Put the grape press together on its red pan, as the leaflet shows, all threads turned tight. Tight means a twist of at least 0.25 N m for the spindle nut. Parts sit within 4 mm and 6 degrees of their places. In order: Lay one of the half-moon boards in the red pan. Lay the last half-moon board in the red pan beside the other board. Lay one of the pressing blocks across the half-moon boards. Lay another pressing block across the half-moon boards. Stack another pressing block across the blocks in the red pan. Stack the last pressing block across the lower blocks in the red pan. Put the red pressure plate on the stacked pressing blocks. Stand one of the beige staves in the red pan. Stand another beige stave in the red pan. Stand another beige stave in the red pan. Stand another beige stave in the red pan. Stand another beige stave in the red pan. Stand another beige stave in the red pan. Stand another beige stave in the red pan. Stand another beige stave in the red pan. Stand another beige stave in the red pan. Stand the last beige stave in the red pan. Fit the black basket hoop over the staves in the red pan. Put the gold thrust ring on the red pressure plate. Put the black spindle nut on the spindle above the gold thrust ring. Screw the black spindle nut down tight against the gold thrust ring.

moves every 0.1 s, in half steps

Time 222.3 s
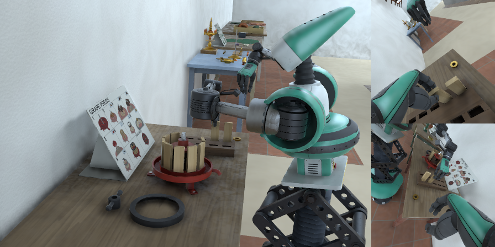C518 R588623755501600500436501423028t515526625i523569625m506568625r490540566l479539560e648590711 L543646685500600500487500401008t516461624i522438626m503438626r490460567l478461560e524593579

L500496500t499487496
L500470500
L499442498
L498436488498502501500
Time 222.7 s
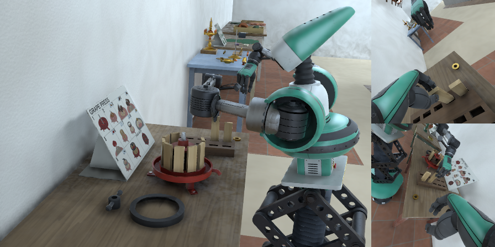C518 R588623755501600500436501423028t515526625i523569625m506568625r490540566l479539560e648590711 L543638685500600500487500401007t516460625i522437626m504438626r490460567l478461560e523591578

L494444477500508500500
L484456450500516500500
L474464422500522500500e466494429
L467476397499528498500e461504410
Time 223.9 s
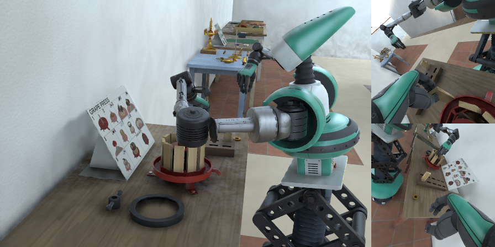C518 R588623755501600500436501423028t515526625i523569625m506568625r490540566l479539560e648590711 L524629624500600501432501426007t516460625i522437626m504438626r490460567l478461560e513596528

L483514442497518499500
L489510470
L497504491
hold
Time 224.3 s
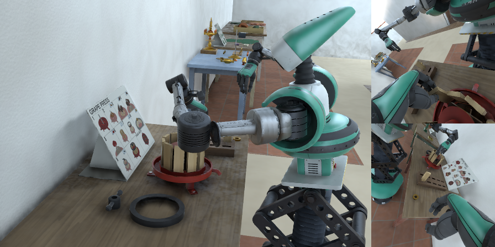C518 R588623755501600500436501423028t515526625i523569625m506568625r490540566l479539560e648590711 L522631618501600500428500430007t516460625i522437626m504438626r490460567l478461560e514598523

hold
L499500498500502500500
L496504495502504499500
L492506495502506499500
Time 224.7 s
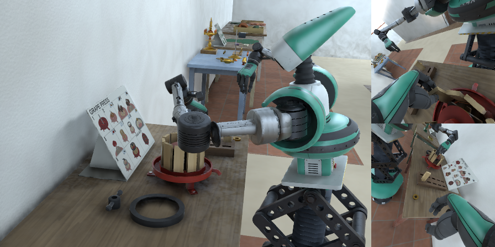C518 R588623755501600500436501423028t515526625i523569625m506568625r490540566l479539560e648590711 L521632618501600500427501432007t516460625i522437626m504438626r490460567l478461560e514599523

L491506493502506499500
L494506496502504499500
L497506497
L499508498
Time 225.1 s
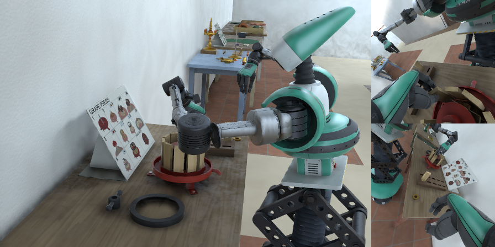C518 R588623755501600500436501423028t515526625i523569625m506568625r490540566l479539560e648590711 L520633617501600501425502434007t516460625i522437626m504438626r490460567l478461560e514600523

L500510500
L502510499
L500510500
L500510500
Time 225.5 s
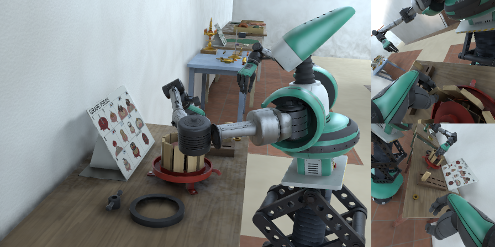C518 R588623755501600500436501423028t515526625i523569625m506568625r490540566l479539560e648590711 L520635617501600501425502434007t516460625i522437626m504438626r490460567l478461560e515601522

L500512500
L502512499
L500510500
L500508500
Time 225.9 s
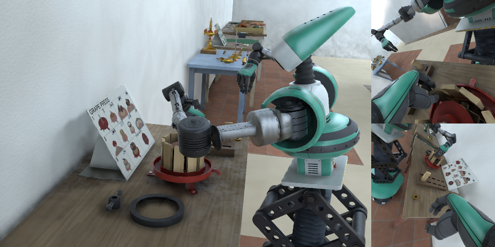C518 R588623755501600500436501423028t515526625i523569625m506568625r490540566l479539560e648590711 L520638617501600501425502433007t516460625i522437626m504438626r490460567l478461560e515602522

hold
hold
L500500500
hold
L500500500
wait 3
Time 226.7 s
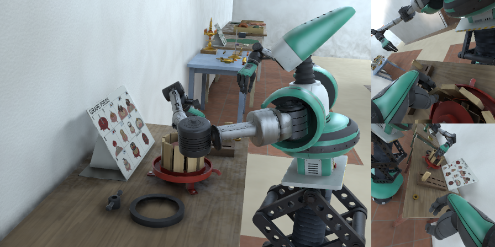C518 R588623755501600500436501423028t515526625i523569625m506568625r490540566l479539560e648590711 L520638617501600501425502434007t516460625i522437626m504438626r490460567l478461560e515602522

Lt499498499i500503499m500503499
Lt500501500i500501500m500501500
Li500499500m500499500
Lt500501500i500498500m500498500
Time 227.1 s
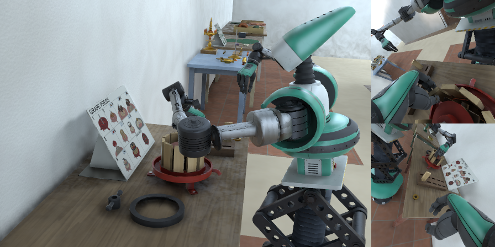C518 R588623755501600500436501423028t515526625i523569625m506568625r490540566l479539560e648590711 L520638617501600501425502434010t516462625i522436626m504437626r490460567l478461560e515602522

Li500497500m500497500
Lt500502500i500497500m500497500
Lt500512500i500493500m500492500
L500496500t500513499i501493499m501492499
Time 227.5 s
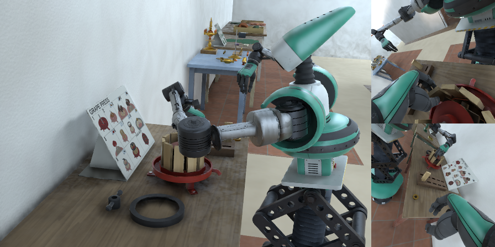C518 R588623755501600500436501423028t515526625i523569625m506568625r490540566l479539560e648590711 L520638617501600501425502434023t516468625i522431626m504431626r490460567l478461560e515602522

L503476501i501496499m502496499
L505454507501498502500i501501500m502501500
L514452522501494502500m501503500
L524464542500488500500
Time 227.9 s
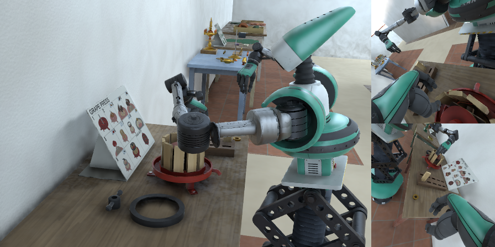C518 R588623754501600500436501423028t515526625i523569625m506568625r490540566l479539560e648590711 L522630620500600502427501431030t515475624i523430626m506430626r490460567l478461560e514599524

L537476567500480500500
L548486587500474500500e491480558
L558496602498468501500e493476575
L564504611498466501500e497478586
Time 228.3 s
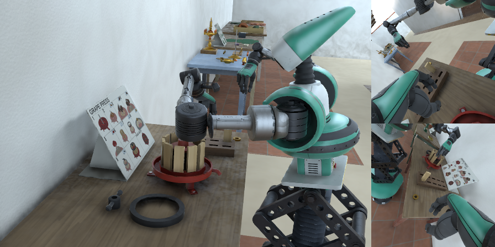C518 R588623755501600500436501423028t515526625i523569625m506568625r490540566l479539560e648590711 L533628639500600500443500418030t515475624i523430626m506431625r490460567l478461560e512595537

L567510614500464500500e504480592
L567514614503464501500e511480596
L567516614503464501500e521478599
L564518613501464502500e530480606
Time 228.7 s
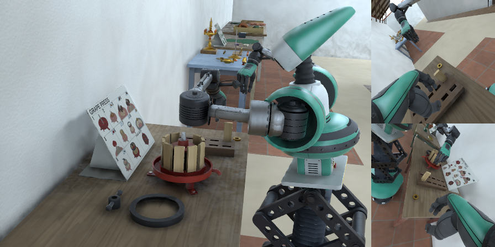C518 R588623755501600500436501423028t515526625i523569625m506568625r490540566l479539560e648590711 L546631664500600499465499406030t515475624i523430626m506431625r490460567l478461560e515591558

L559518604501468502500e536482600
L552522592503472501500e540488588
L541518572503476501500
L529518551503482501500
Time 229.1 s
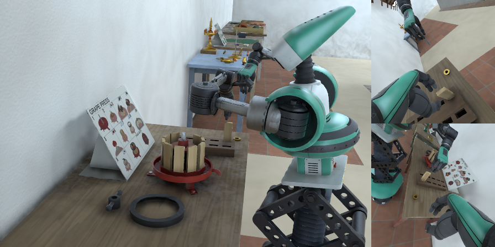C518 R588623755501600500436501423028t515526625i523569625m506568625r490540566l479539560e648589711 L557635681500600499484499401030t515475624i523430626m506431625r490460567l478461560e523588577

L516514526
hold
hold
hold
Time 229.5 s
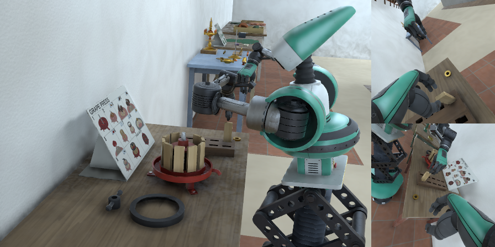C518 R588623755501600500436501423028t515526625i523569625m506568625r490540566l479539560e648590711 L558636684499600500486500401030t515475624i523430626m506431625r490460567l478461560e525588580

L497512499500498500500
L498526501
L498534501499498498500
L499536498
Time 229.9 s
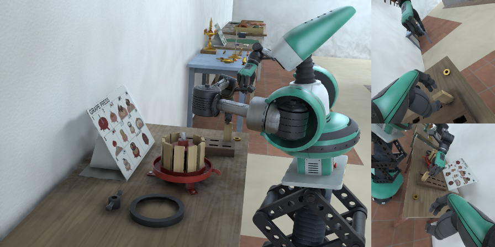C518 R588623755501600500436501423028t515526625i523569625m506568625r490540566l479539560e648590711 L557642684500600499487499401030t515475624i523430626m506431625r490460567l478461560e525591580

L499532498
L502524499
hold
hold
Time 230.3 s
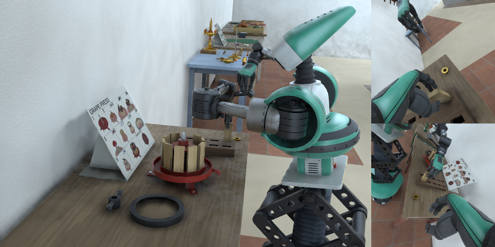C518 R588623755501600500436501423028t515526625i523569625m506568625r490540566l479539560e648590711 L558646684500600499487499401030t515475624i523430626m506431625r490460567l478461560e525593580

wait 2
Lt500495501i498504500m498504501
Lt499494501i499503501
L500500500t500494500i499503500m498504500
Lt501492500i500504500m499505499
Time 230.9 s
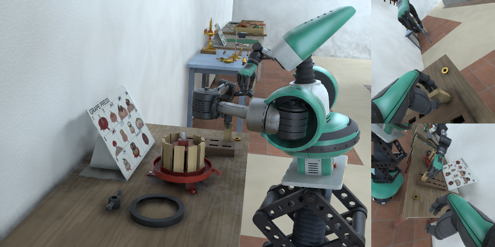C518 R588623755501600500436501423028t515526625i523569625m506568625r490540566l479539560e648590711 L558646684500600499488499401021t515470625i522433626m504434626r490460567l478461560e525593580

Lt501491499i500505499m500506498
Lt501491499i500504500m500505499
Lt501492499i499504500m500505499
Lt501490498i499504499m500505499
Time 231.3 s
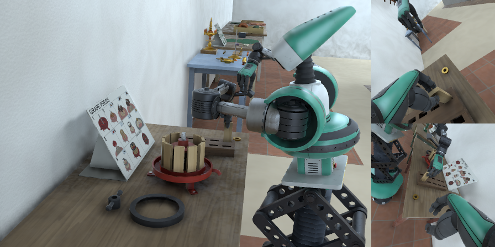C518 R588623755501600500436501423028t515526625i523569625m506568625r490540566l479539560e648590711 L558646684500600499487499401009t516463625i522438626m503439625r490460567l478461560e525593580

Lt501488496i499506498m501505498
Lt500487496i500507498m501505498
Lt500487496
Lt499487496
L499496498i499506498
L499474498
